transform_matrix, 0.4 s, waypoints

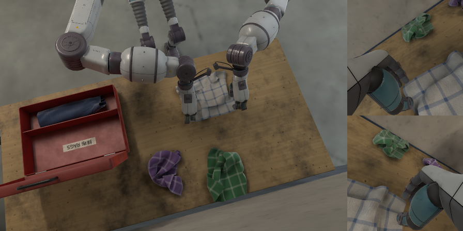R 812 -38 850, -4 0 -100, 95 -30 -4, 37, tips 22 30 153, 30 87 155, 6 87 154. L 825 182 849, -3 0 -100, -100 1 3, 36, tips 21 -30 153, 30 -87 154, 6 -86 155. Base. Camera 1165 -187 2020, -29 6 -96, 30 95 -4
right matrix: 0.296 0.954 -0.038 0.812 0.955 -0.296 0.002 -0.038 -0.009 -0.037 -0.999 0.850; gripper: 0.037; thumb: 0.022 0.030 0.153; index: 0.030 0.087 0.155; middle: 0.006 0.087 0.154
left matrix: -0.009 -1.000 -0.027 0.825 -1.000 0.009 0.001 0.182 -0.001 0.027 -1.000 0.849; gripper: 0.036; thumb: 0.021 -0.030 0.153; index: 0.030 -0.087 0.154; middle: 0.006 -0.086 0.155
base: 0.000 0.000 0.000

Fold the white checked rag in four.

right matrix: 0.312 0.949 -0.033 0.813 0.950 -0.313 0.000 -0.034 -0.010 -0.031 -0.999 0.823; gripper: 0.036; thumb: 0.022 0.029 0.153; index: 0.030 0.086 0.155; middle: 0.006 0.086 0.154
left matrix: -0.010 -0.999 -0.030 0.828 -1.000 0.010 -0.001 0.179 0.001 0.030 -1.000 0.820
